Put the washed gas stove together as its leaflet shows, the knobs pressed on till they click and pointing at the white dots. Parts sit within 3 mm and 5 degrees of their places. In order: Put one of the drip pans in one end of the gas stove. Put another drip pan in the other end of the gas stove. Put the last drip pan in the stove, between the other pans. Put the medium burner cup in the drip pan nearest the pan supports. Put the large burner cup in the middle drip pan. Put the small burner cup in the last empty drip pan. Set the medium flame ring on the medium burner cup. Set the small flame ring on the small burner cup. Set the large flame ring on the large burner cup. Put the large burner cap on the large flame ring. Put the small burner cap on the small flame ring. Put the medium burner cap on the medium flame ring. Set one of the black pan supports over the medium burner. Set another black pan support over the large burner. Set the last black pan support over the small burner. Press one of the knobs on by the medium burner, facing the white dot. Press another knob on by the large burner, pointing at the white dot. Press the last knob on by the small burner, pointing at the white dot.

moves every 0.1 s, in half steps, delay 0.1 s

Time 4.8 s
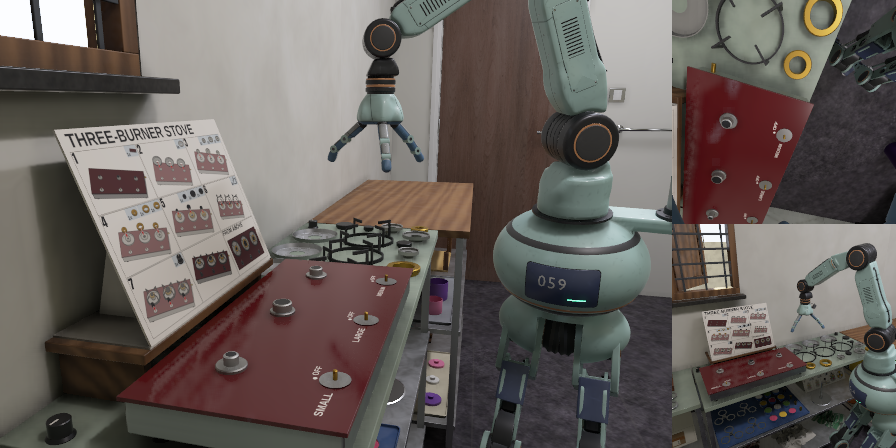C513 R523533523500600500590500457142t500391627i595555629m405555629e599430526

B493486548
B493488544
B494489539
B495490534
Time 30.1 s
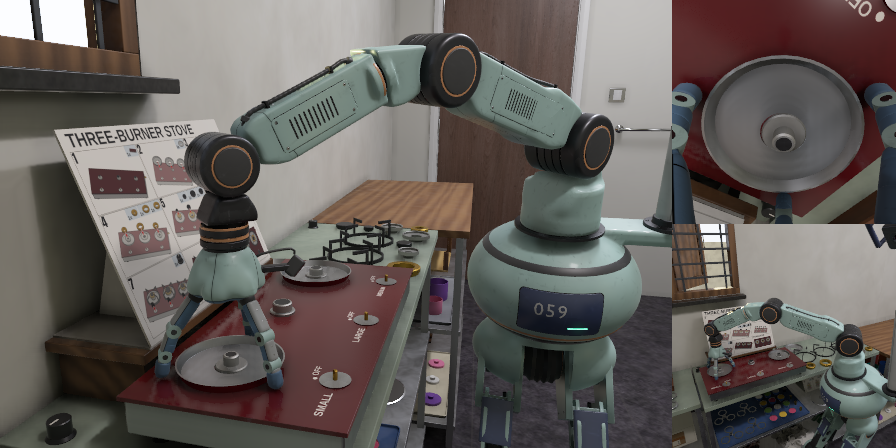C513 R467580408500600500484500401142t500416646i572542646m427542646e537488451

hold
R500484500
R502468505
R511460528
R522462554
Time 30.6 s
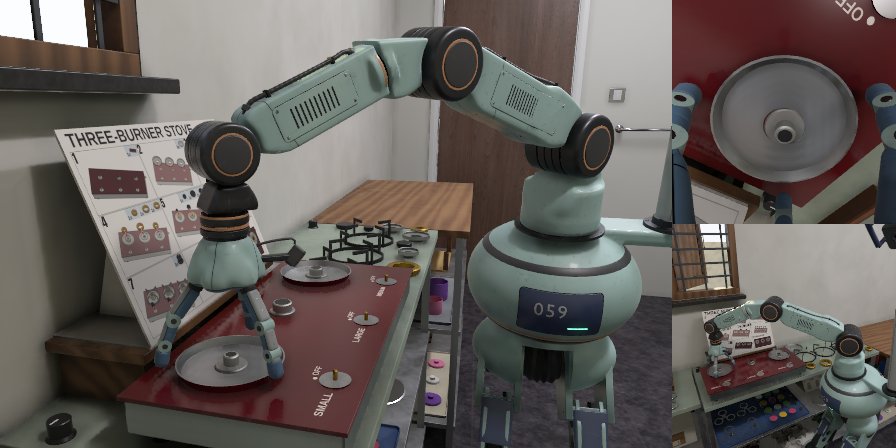C513 R468576409500600500484500401142t500416646i572542646m427542646e538486452

R529470578
R534482593500502500500
R534492599
R534498599
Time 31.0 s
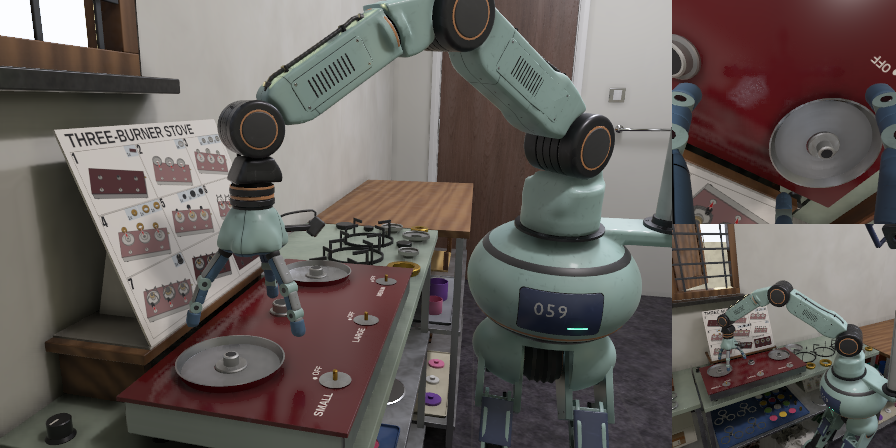C513 R474571427499600500483499401142t500416646i572542646m427542646e543468459

R534500599
R533500601501502498500
R531500602
R529502602503502499500
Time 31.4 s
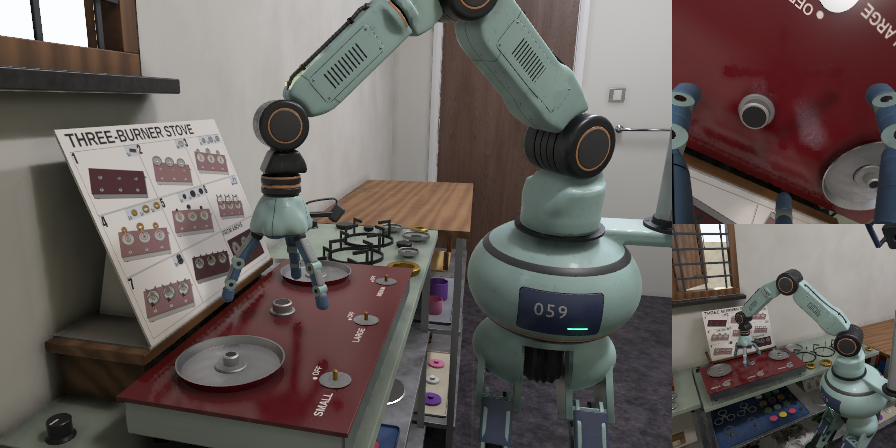C513 R481571449500600499483499402142t500416646i572542646m427542646e547456469

R529502602
R528502603503502499500
R526502603
R526502605500502500500
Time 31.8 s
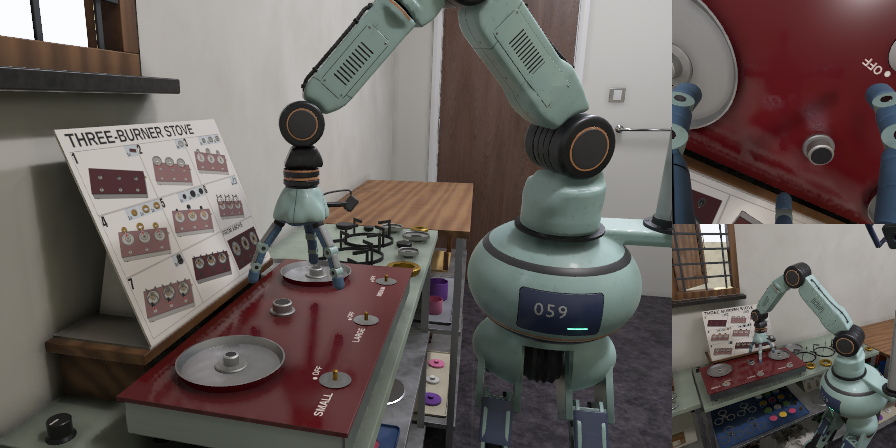C513 R488571475500600500481500402142t500416646i572542646m427542646e551448481

R522502603500502500500
R519502604503502499500
R517502604503502499500
R513502604
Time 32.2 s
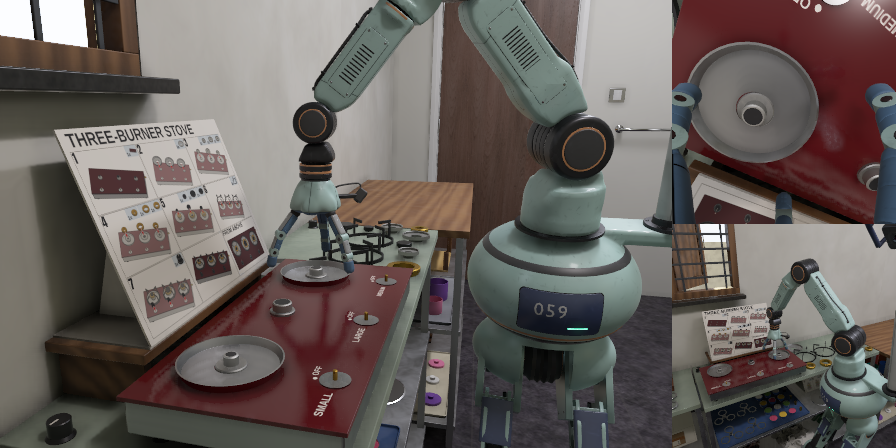C513 R492572498500600499480499402142t500416646i572542646m427542646e552445492

R508502604502502501500
R506502605502504501500
R501502606
R494502607
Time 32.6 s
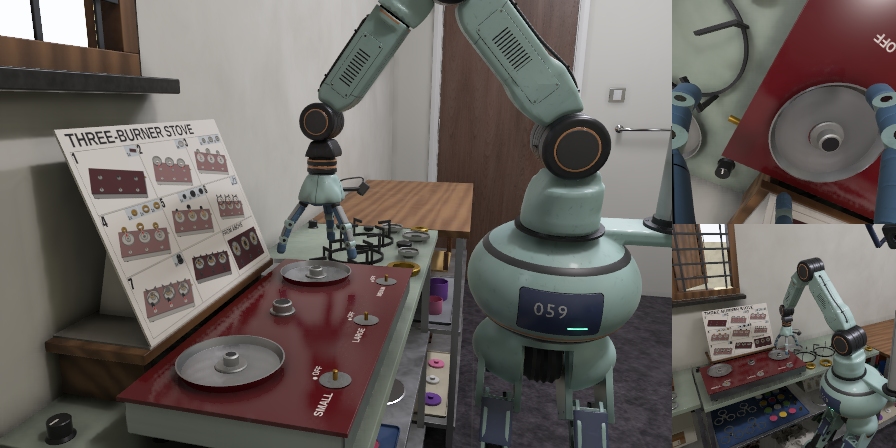C513 R494572518499600499478499402142t500416646i572542646m427542646e551445500

R484502606503502499500
R476502605
R463502599
R453504593500502500500
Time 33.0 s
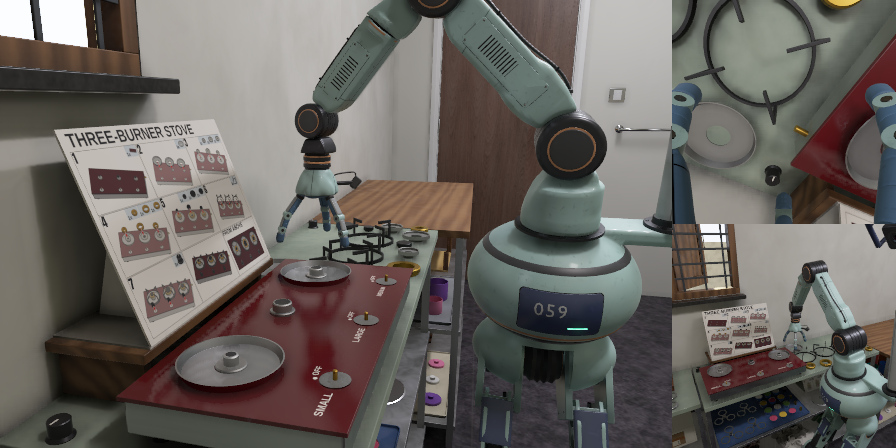C513 R488572543500600500477500403142t500416646i572542646m427542646e546451516

R438508581
R425516570502502501500
R421532548
R423548532
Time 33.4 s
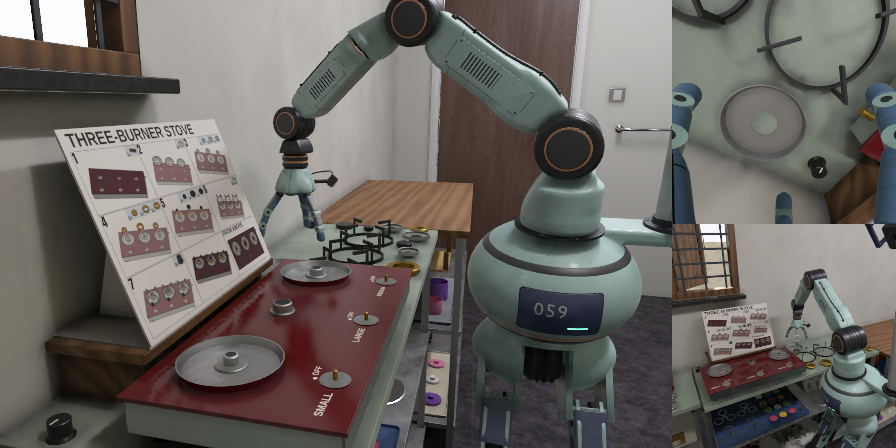C513 R475575557501600499476500403142t500416646i572542646m427542646e539460524

R441560518
R465564508
R485552500
R494536498
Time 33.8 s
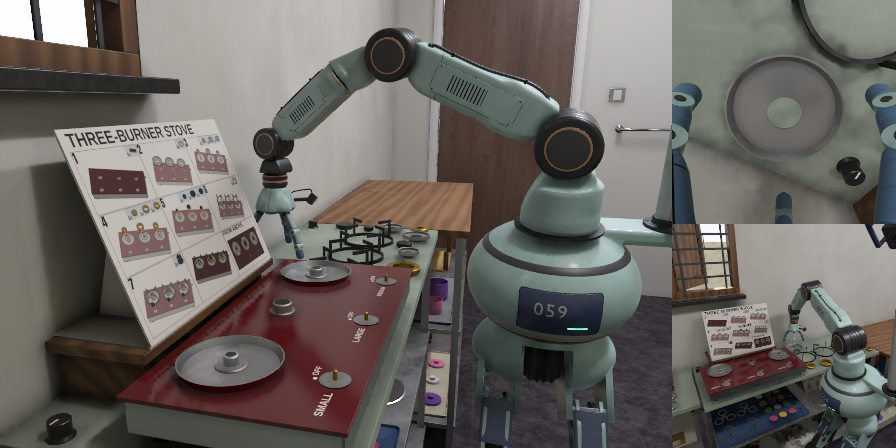C513 R464589561501600500476500403142t500416646i572542646m427542646e529478529

R499516497
hold
hold
R500500500
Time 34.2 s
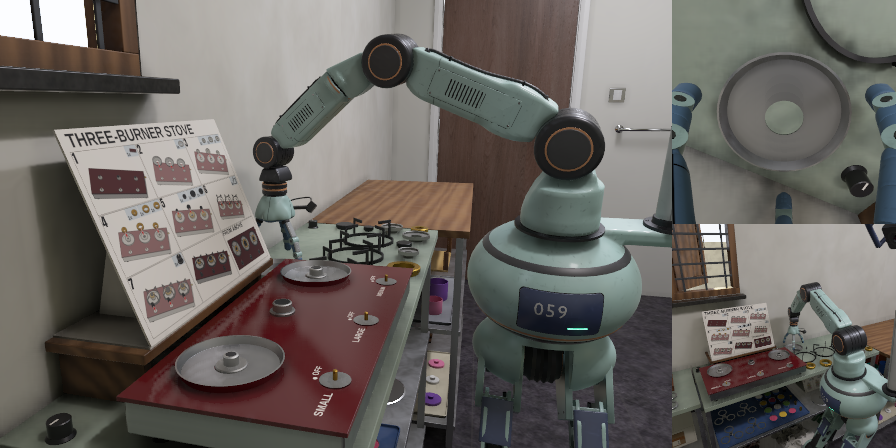C513 R464591561500600500476500403142t500416646i572542646m427542646e528479529

R500502500
R502510501
R502518501
R502524501
R502528501t500507501i495497501m504498501
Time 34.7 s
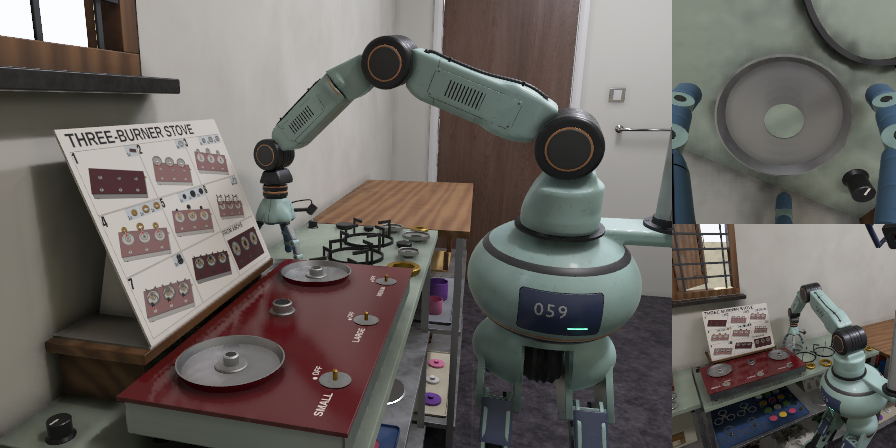C513 R464594561500600500476500403142t500416646i572542646m427542646e528481529

R502522501
R500514500i495497500m504498501
R500508500t500504499i497498499m505497500
Rt500503500i497498500
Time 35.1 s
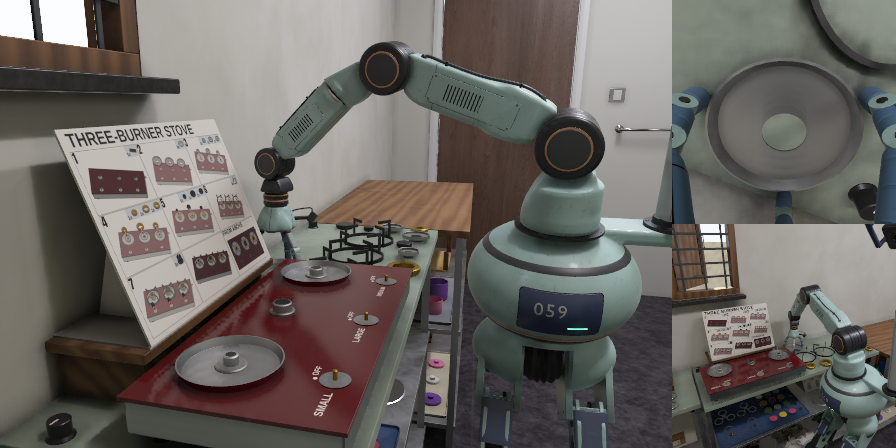C513 R465598561500600500476500403140t500423647i567539647m431540647e527483530

Rt500503500i501500500m504498500
Ri495497502m504498502
Rt500507502i487492503m511494503
Rt500513504i479488504m518489505
R500498500t500514503i479489503m519488504
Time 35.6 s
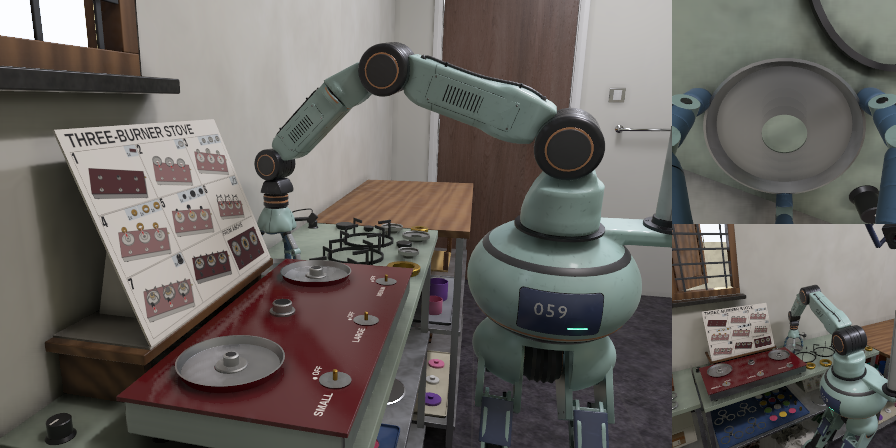C513 R465598561500600500476500403134t500425647i565537647m435538647e527483530

R500484500t500514503m519489504
R500466500i481490503
R503438497
R512418492
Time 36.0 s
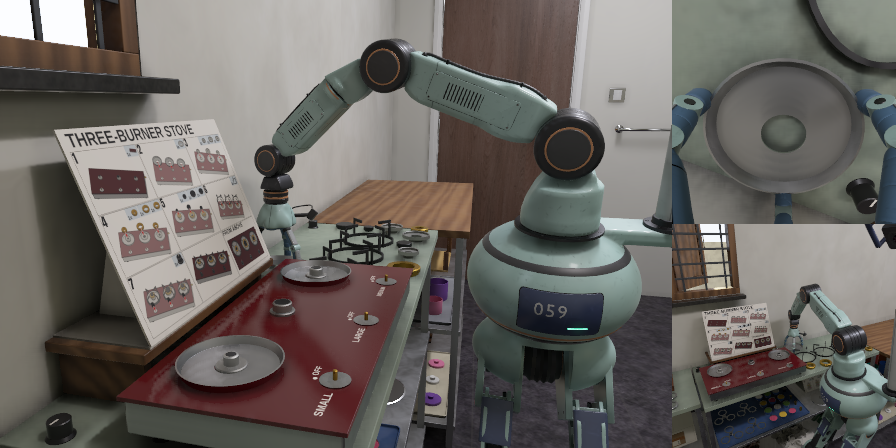C513 R465593561500600500476500403133t500425647i564537647m435537647e529478529

R530416479
R547424463
R560446446
R568464432
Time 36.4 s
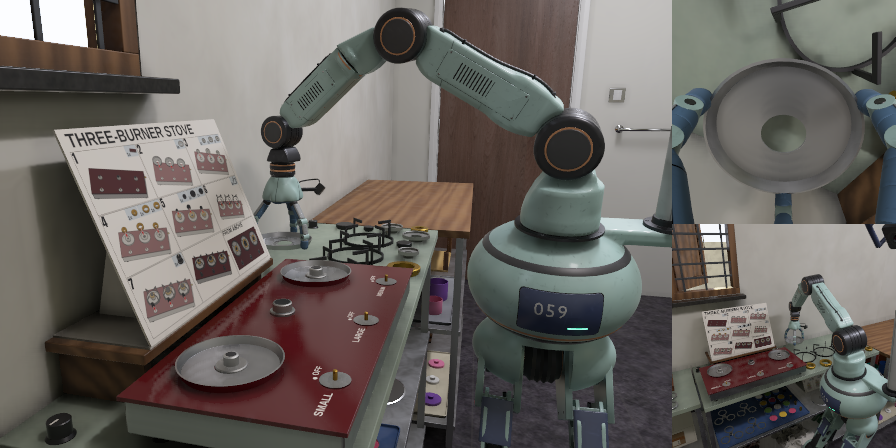C513 R472576555499600500476500403133t500425647i564537647m435537647e538461522

R567480423
R563490417
R555496410
R544496405
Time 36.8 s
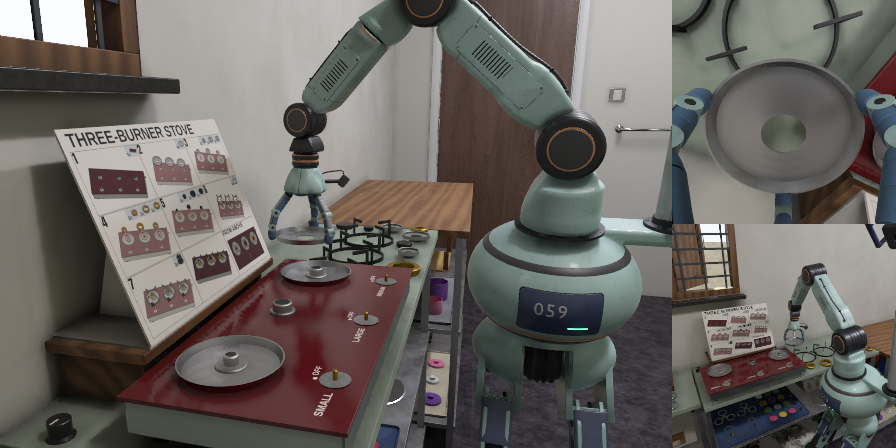C513 R485572541499600501476500403133t500425647i564537647m435537647e545451514

R535496400
R528498397
R517498397
R507496395
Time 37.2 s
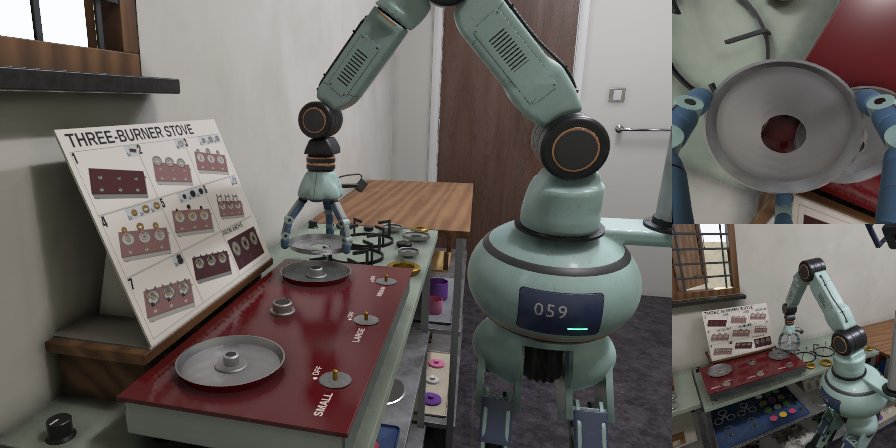C513 R494571516500600501476501403133t500425647i564537647m435537647e552444499

R498496396498500499500i482489503
R490498395
R483498396
R476498396
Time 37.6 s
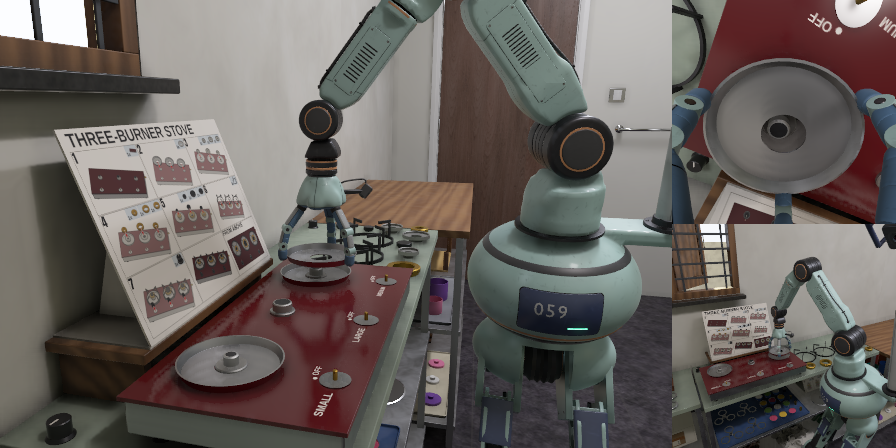C513 R493570494500600501476501403133t500425647i564536647m435537647e553445488

R472496397
R467496399
R463498402
R461502407
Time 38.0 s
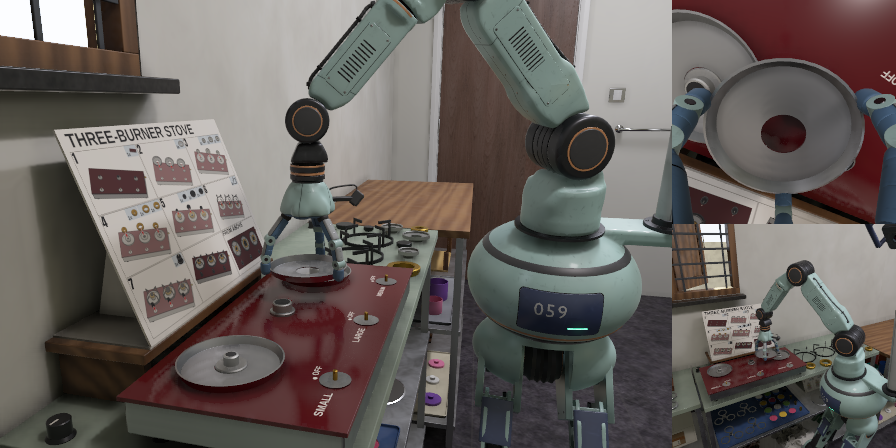C513 R487570471500600501476501403133t500425647i564536647m435537647e550449479

R463504419
R469508436
R482516463
R494520487
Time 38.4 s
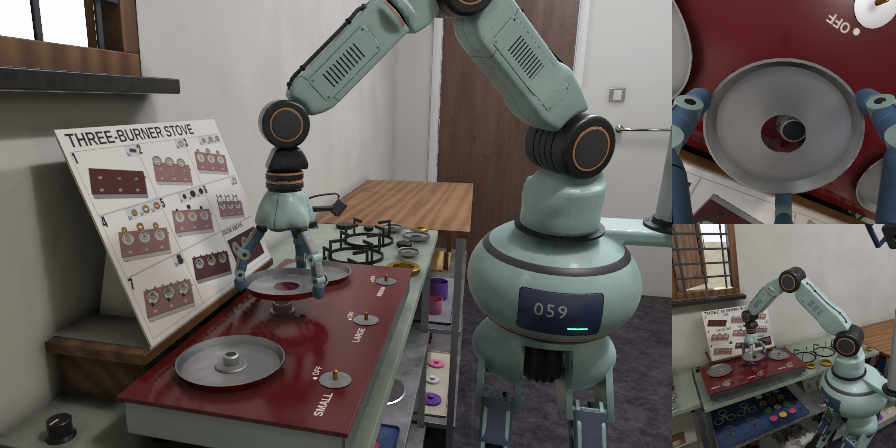C513 R480571455500600501476501403133t500425647i564536647m435537647e546456472

R499514497
hold
hold
hold
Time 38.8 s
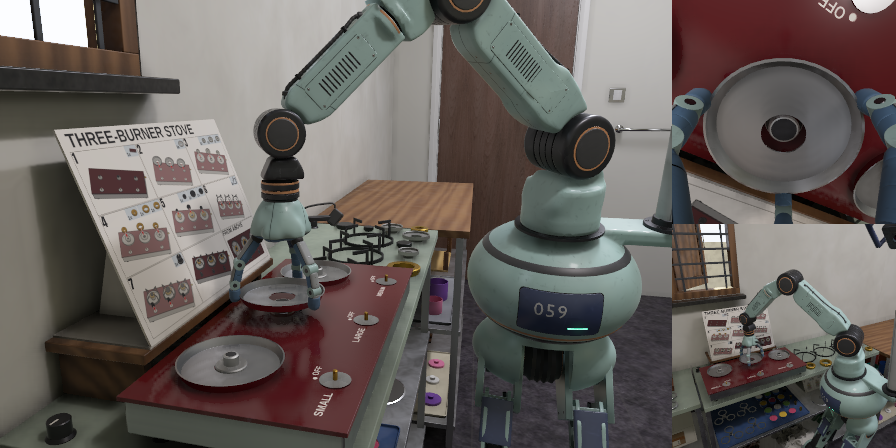C513 R480574454500600500476500403133t500425647i564536647m435537647e545457472

R499502502
R500506500
R500508500
R500510500
R502510501
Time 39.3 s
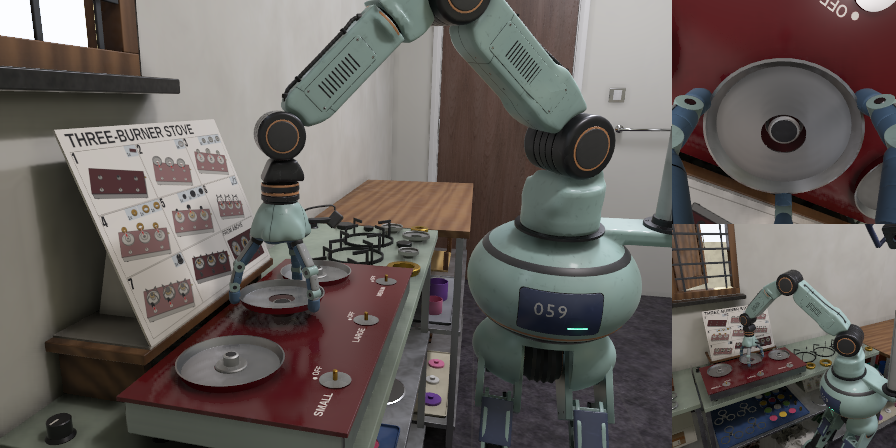C513 R480575454500600500476500403133t500425647i564536647m435537647e545458472

R500512500
R500512500
R500510500
R500510500
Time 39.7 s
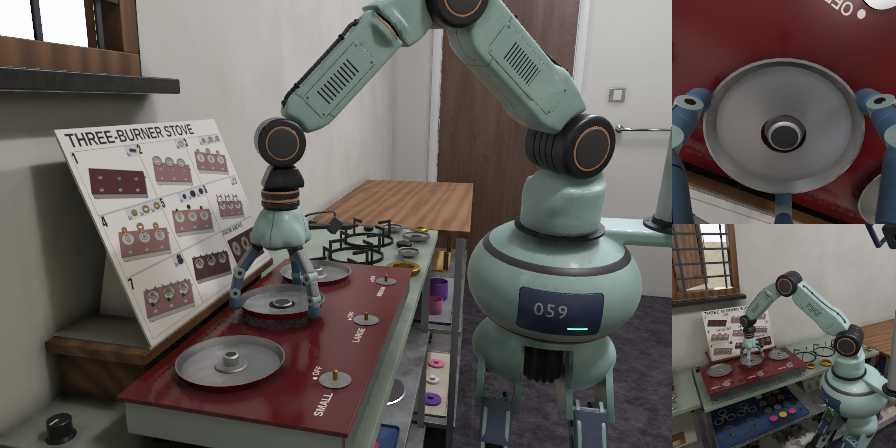C513 R480578455500600500476500403133t500425647i564536647m435537647e544459472

R500512500
R500510500
R500506500
Rt500507501i491495502m510494502
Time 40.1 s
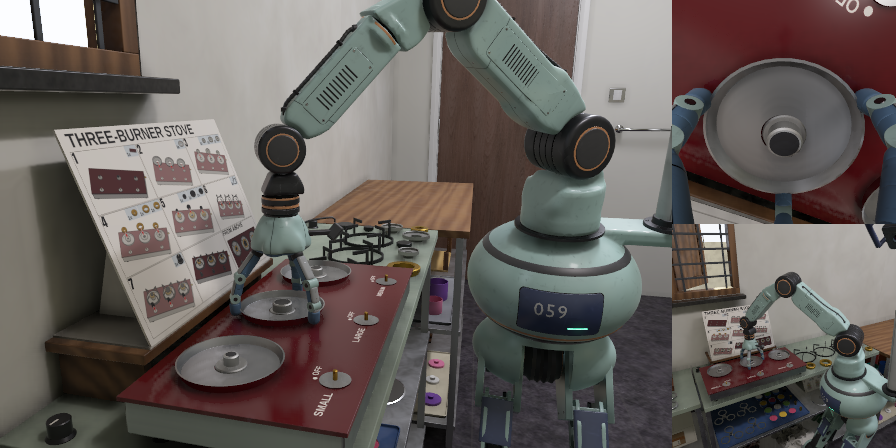C513 R480580454500600500476500403133t500425647i564536647m435537647e543460471

R500502500t500501500i500500501m500500501
Rt500498500i502501500m498501500
Rt500496500i503502500m497502500
Rt500493499i506504499m494504498
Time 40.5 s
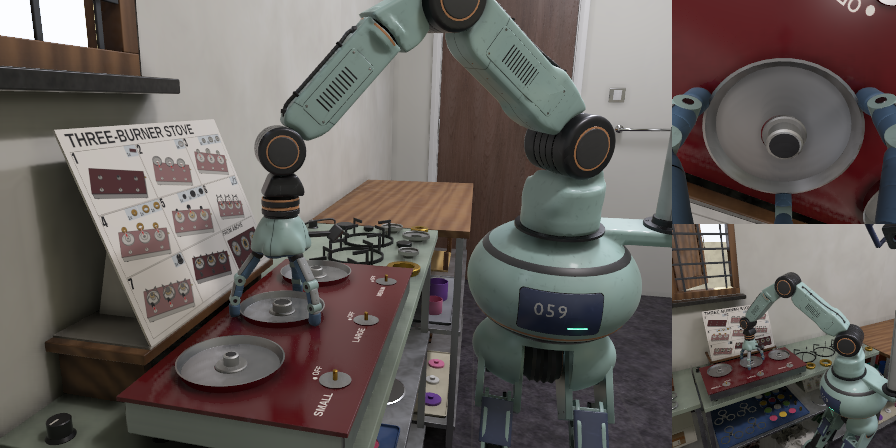C513 R480580454500600500476500403139t500422647i566538647m432538647e543460471

Rt500494499i506504499
Rm497502499
Rm499501500
hold
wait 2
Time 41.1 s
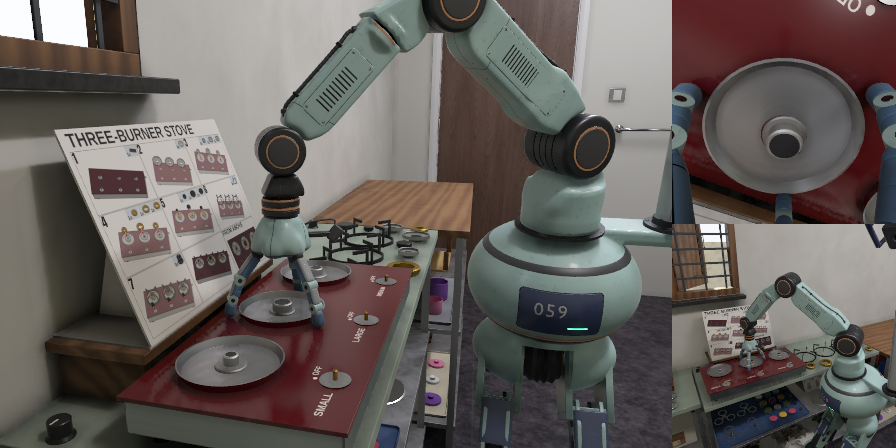C513 R480580455500600500476500403142t500416646i573542646m427542646e543460471

hold
R502482501
R502466505
R510460530
R519464557t500507501i494497501m506497501
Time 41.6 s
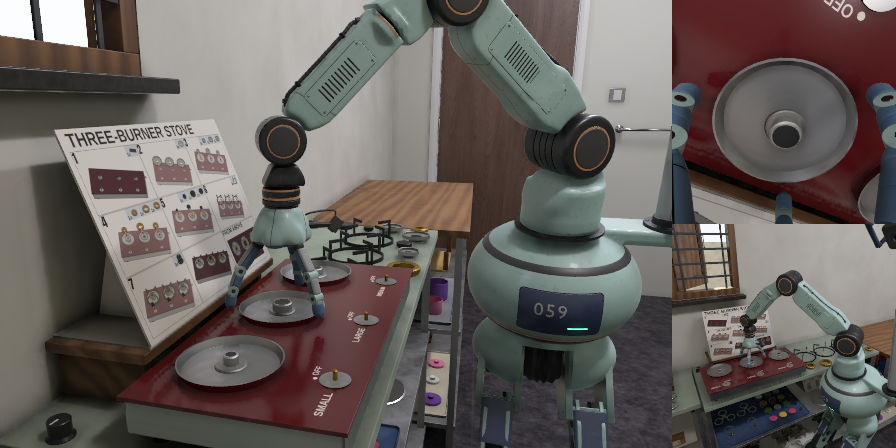C513 R481575457500600500476500403142t500416646i573542646m428542646e545456473

R525474583t500514501i489494501m511494501
R532486599500502500500i489494500m511494500
R533496603t500509500i490494500m510494500
R534500606t500506500i491494500m509494500
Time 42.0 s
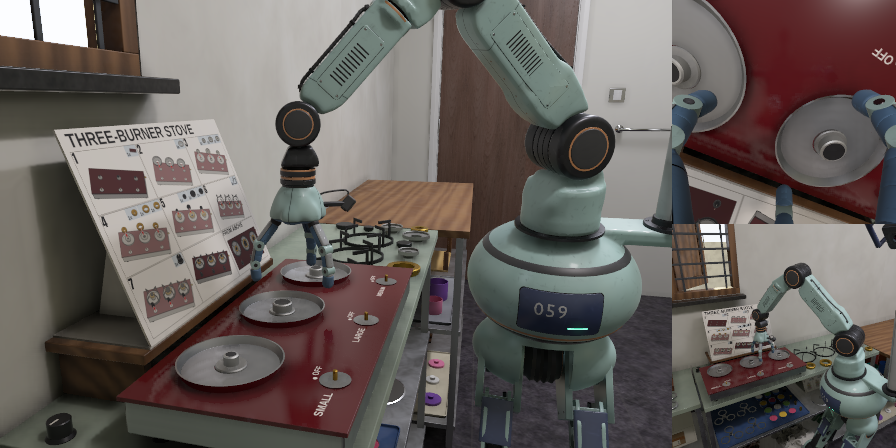C513 R487571477499600499475499403123t500430647i560535647m440535647e550448483

R534504604t500505500i490494500m510494500
R533504603t500505500i490494500m510494500
R534506606503502499500t500506500i490495500m510495500
R534506606t500507500i490494500m510494500
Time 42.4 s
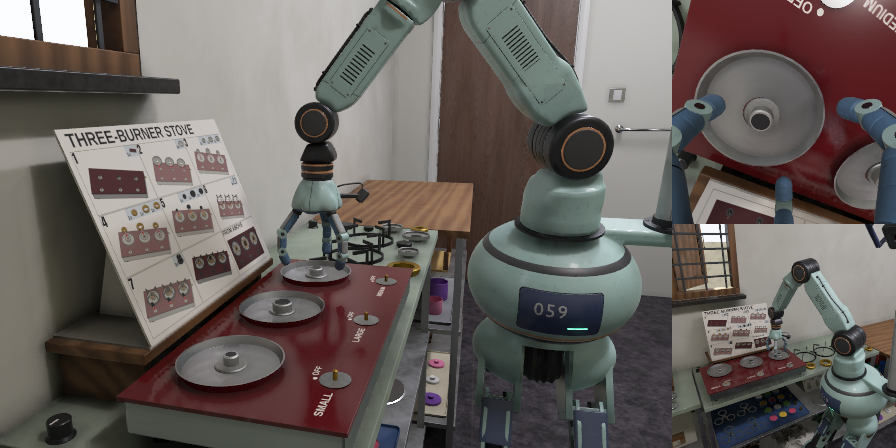C513 R494572500500600499474499403101t500437647i549528647m451528647e552444493

R533504601t500508500i496498500m504498500
R533504603501502498500t500509500i496498500m504498500
R533506603t500509500i497499500m503499500
R534506604502502501500t500498500i498499500m502499500
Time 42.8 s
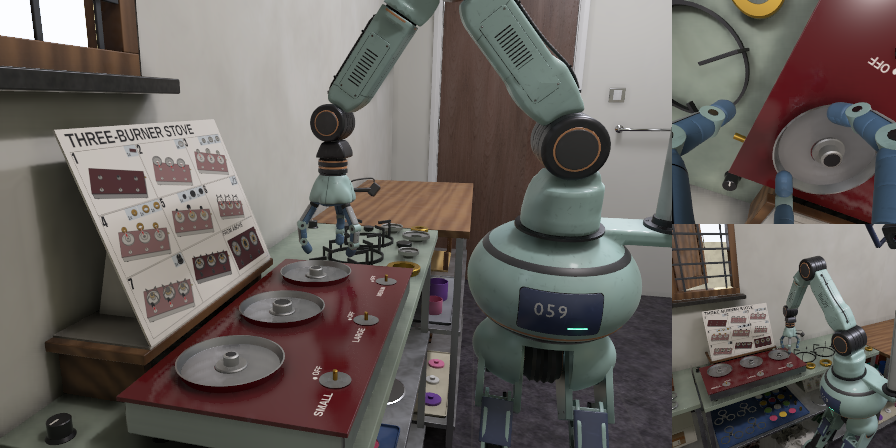C513 R501573523500600499473499404085t500448647i543525647m457525647e553443504

R533504603502502501500t500500499i493496499m507496499
R534504604t500504499i499499500m501499500
R534506606503502499500t500504500
R534506606t500505500
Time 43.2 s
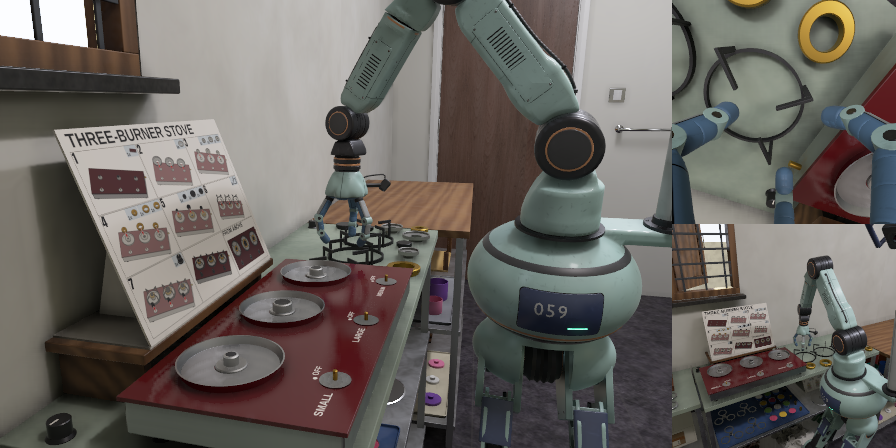C513 R508574545500600499472499404078t500450647i540523647m460523647e554443517

R533504603503502499500
R533504603
R533504603
R533504603502502501500
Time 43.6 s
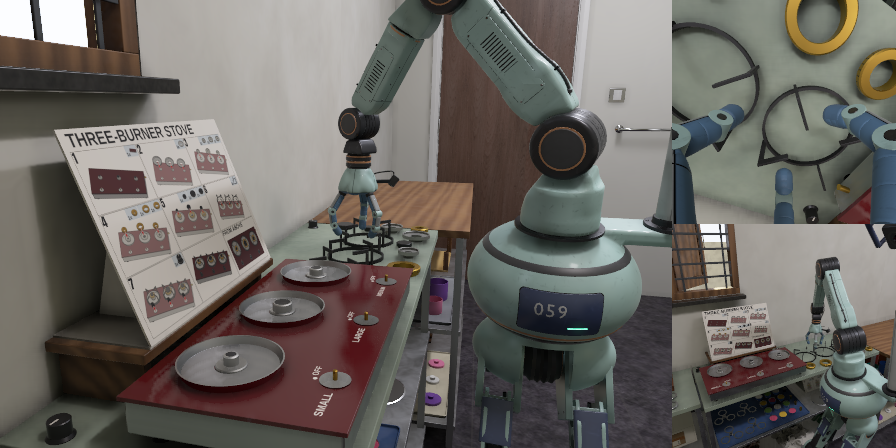C513 R515575568500600499471499404078t500452647i541523647m460523647e556446530

R534506604
R534506604503502499500
R533504603501502498500
R533504601
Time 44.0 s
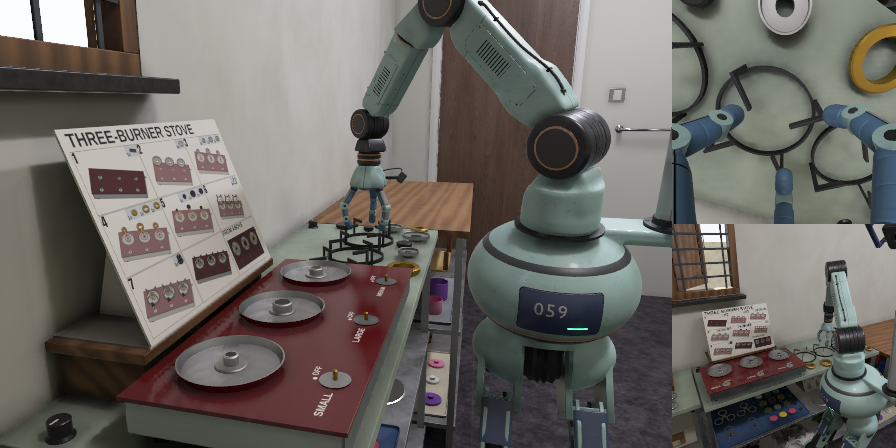C513 R522576588500600499470499405078t500453647i541523647m460523647e559449540

R534504604502502501500
R534504604
R533504603503502499500
R533506601
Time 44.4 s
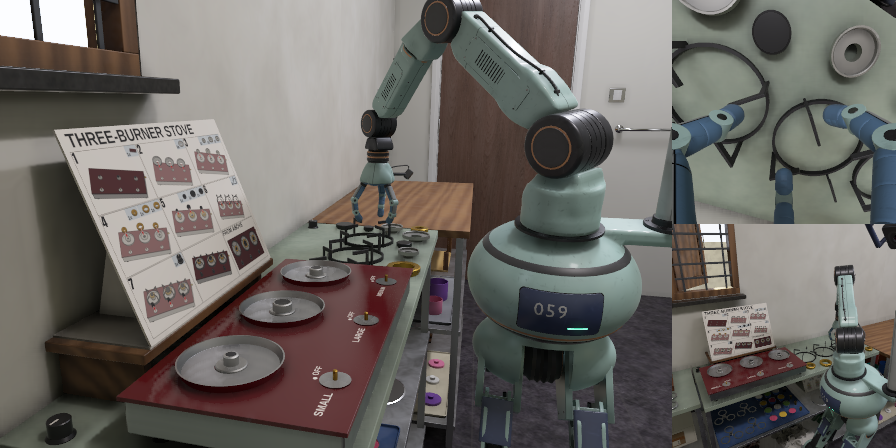C513 R530577614500600499469499405078t500453647i541523647m460523647e563457557

R534506604
R534504604
R533506603502502501500
R533508603
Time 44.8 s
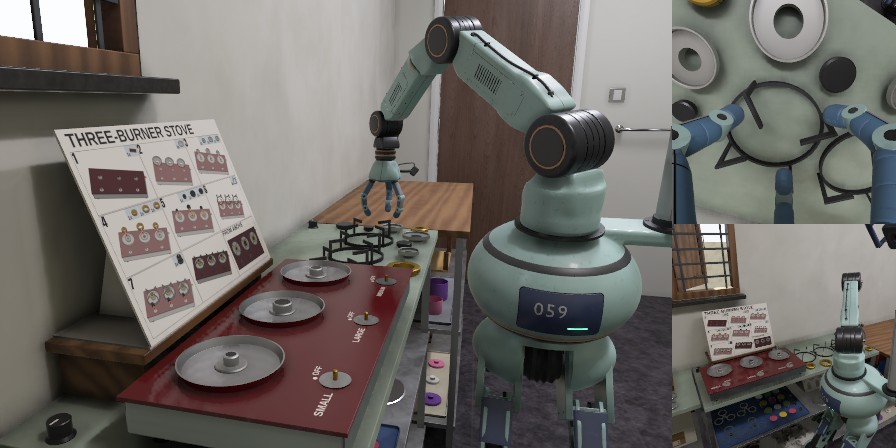C513 R537578636500600499468499405078t500453647i541523647m460523647e568468570

R533512603
R532518599
R528528582
R519536561
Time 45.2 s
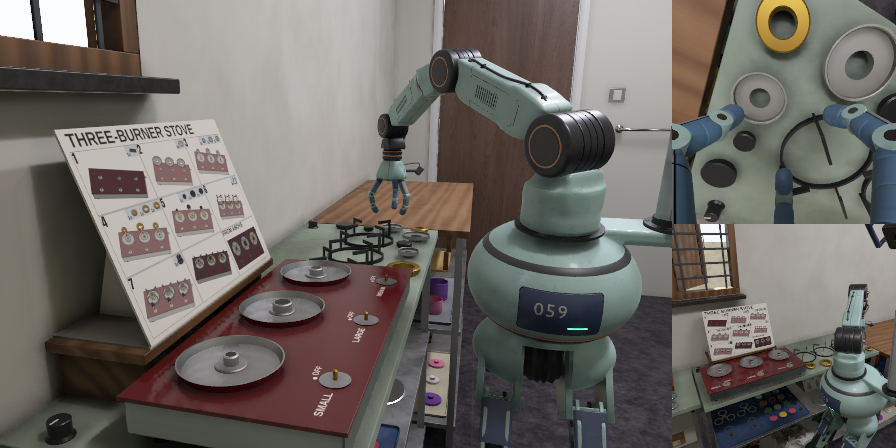C513 R543582657500600499468499405078t500453647i541523647m460523647e573486583

R508534533
R502530512
R499516502
R500506500500502500500
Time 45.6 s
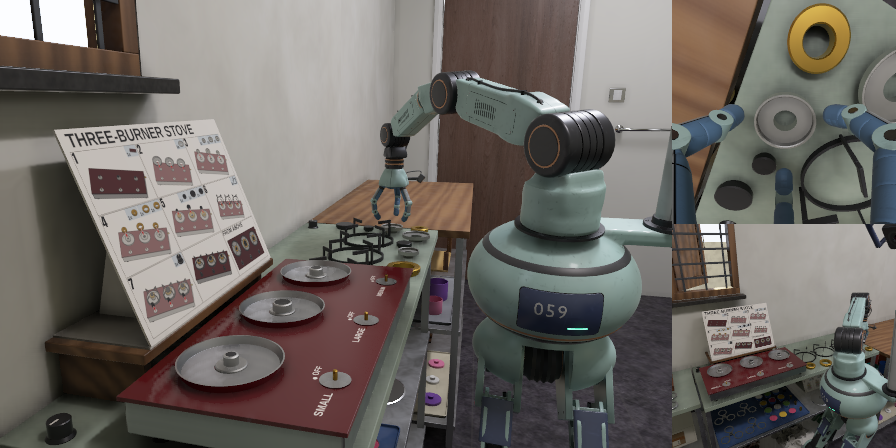C513 R545588662500600500468500405078t500453647i541523647m460523647e573494586

hold
hold
R499510497
R499522497
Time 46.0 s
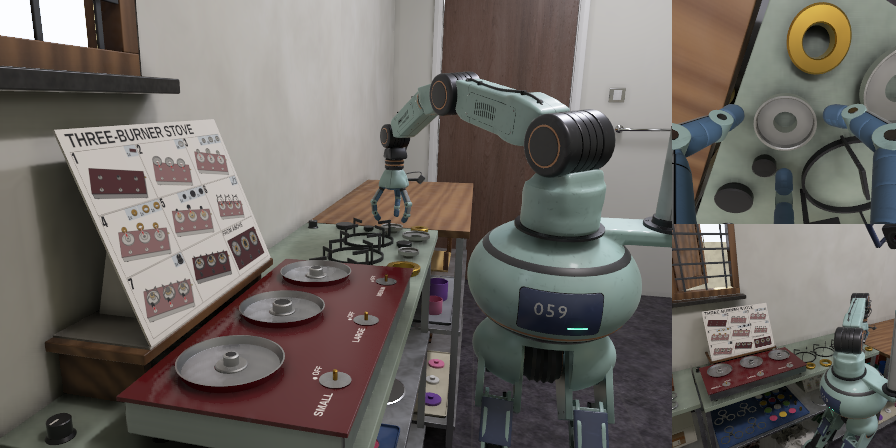C513 R545589662500600500467500406078t500453647i541523647m460523647e573495586

R498530499
R498532499t500505500i496497500m504498500
R498528499
R500516500t500505500i496498500m504497500
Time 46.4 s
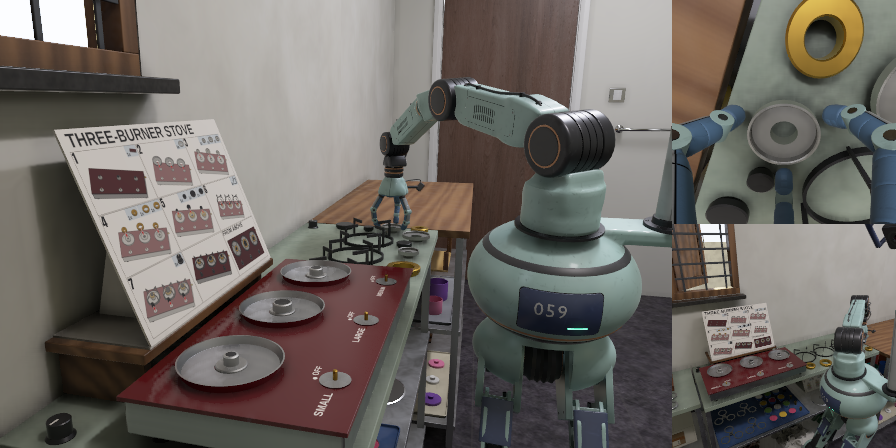C513 R544595661500600500467499406072t500456647i538522647m462522647e573499587

R500508500t500505500i495498500m504497500
Rt500505500i495498500m505497500
Rt500505500i495497500
Rt500502499i497498499m503499499
Rt500507498i491494497m510495497
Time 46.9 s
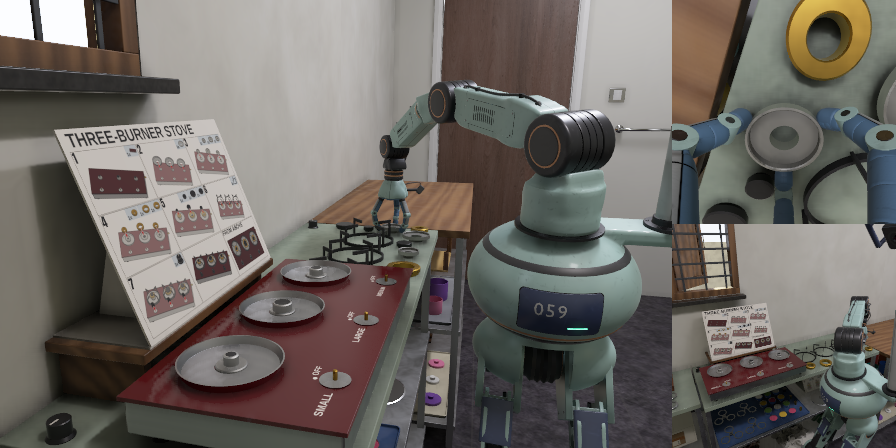C513 R544596661500600500467500406065t500460647i535520647m465520647e573499587

Rt500512497i484491495m516491495
R500498500t500514497i482490495m518490495
R500484500m517490495
R499466497
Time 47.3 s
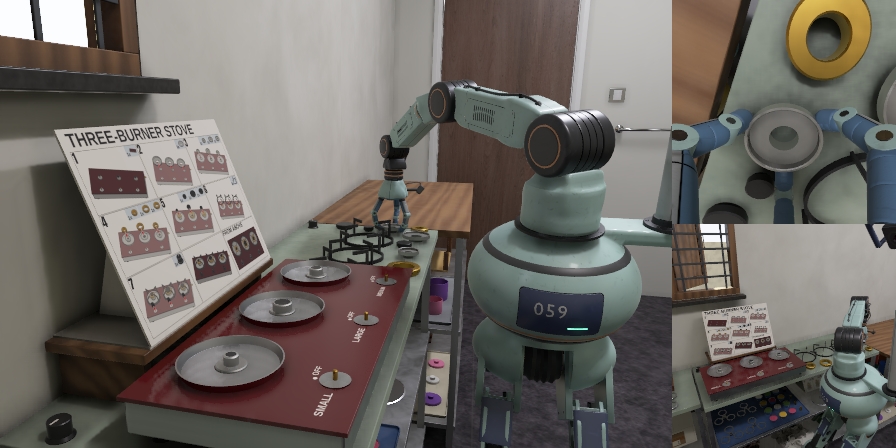C513 R544595661500600500467500406062t500461646i534520646m466520646e573498587

R492444486
R485426473
R473428449
R462444427
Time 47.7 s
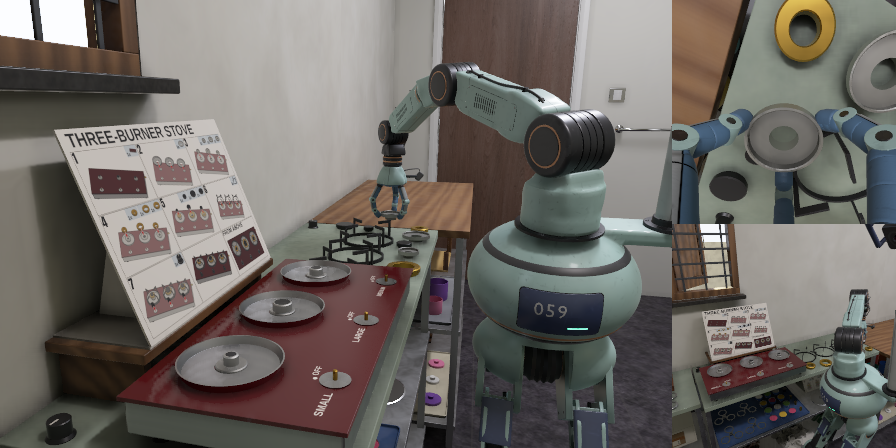C513 R541582655500600500467500406062t500461646i533520646m466519646e571484581

R456462414
R454476409
R455486407
R456490405
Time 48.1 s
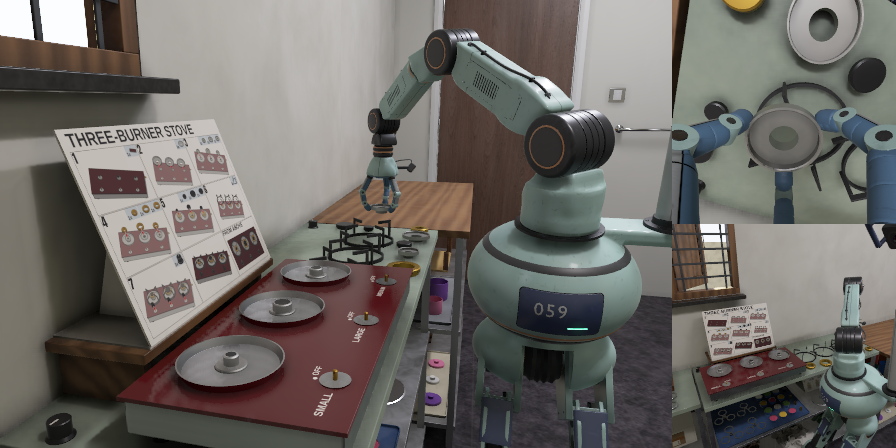C513 R533576638500600500467500406062t500461646i533520646m466519646e567471572

R456492405
R457494406
R458494404
R459494402
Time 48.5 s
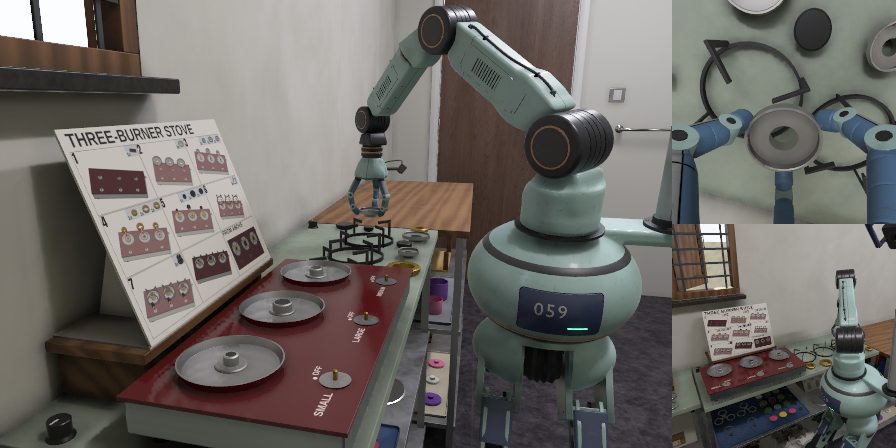C513 R522574615500600500467500406062t500461646i533520646m466519646e561459556

R461494403
R461494401
R463494402
R463494402
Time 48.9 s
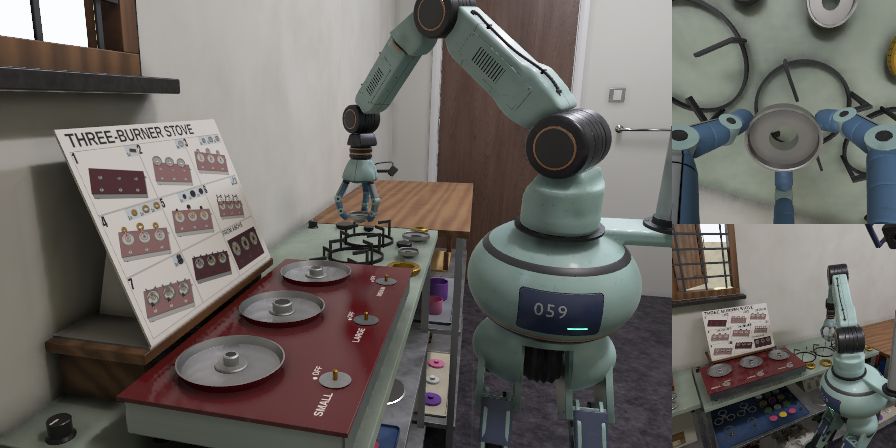C513 R514573593500600500467500406062t500461646i533520646m466519646e557452543

R465494403
R466494401
R466494401
R469492400i484489495m516489495
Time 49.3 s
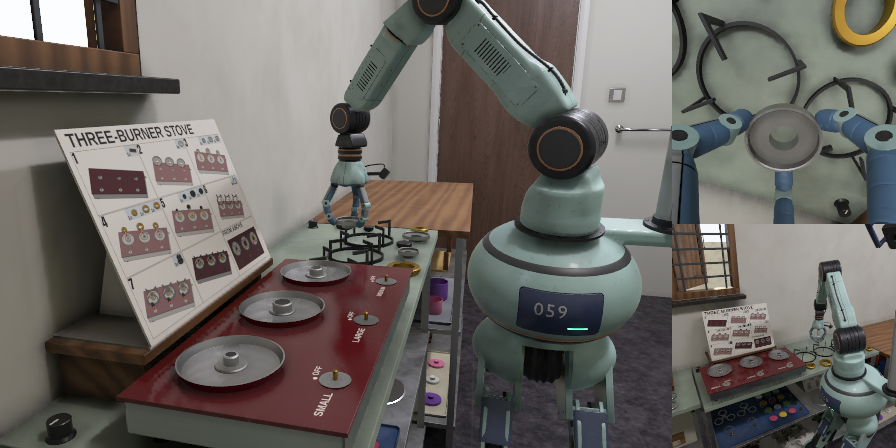C513 R507572571500600501467501406062t500461646i533520646m466519646e554448530

R470494400
R471494398
R471494398
R474494397
